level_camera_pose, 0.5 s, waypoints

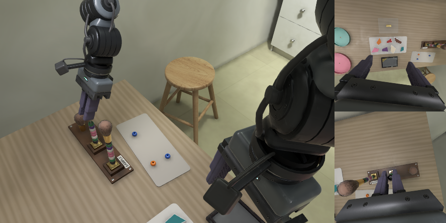R -216 598 579, -32 91 -25, -62 0 78, 16. L 95 384 197, -17 98 5, -44 -12 89, 94. Base. Camera 759, 0 71 70, 100 0 0
R446650395468591475438500578016 L524596299483598505456488589094 B500500500

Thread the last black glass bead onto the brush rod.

R446654395468591475438500578013
